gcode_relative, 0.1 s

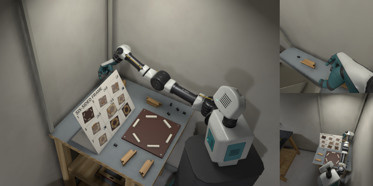R 598 -603 144, 18 55 -82, 87 -48 -13, 32, tips 15 15 125, 15 80 125, 6 44 74, -10 41 66, -22 39 60. Base. Camera 713 788 1390, -18 -69 -70, -98 18 7

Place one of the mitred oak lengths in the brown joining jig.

G91 G1 X-2.0 Y-9.9 Z-12.3 A-3.0 B0.8 C-0.3 S31.6
